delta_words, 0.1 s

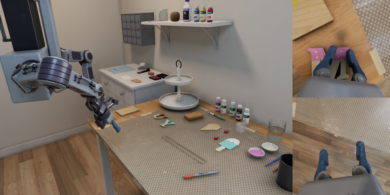R -194 498 918, 19 90 39, 90 0 -44, 72. L -289 677 1405, 52 85 -8, -15 0 -99, 25. Base. Camera 694, -2 36 93, 100 5 0

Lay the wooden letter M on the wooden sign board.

R near 1 L right 2 up 20 tipaway 0 close 25 B500500500
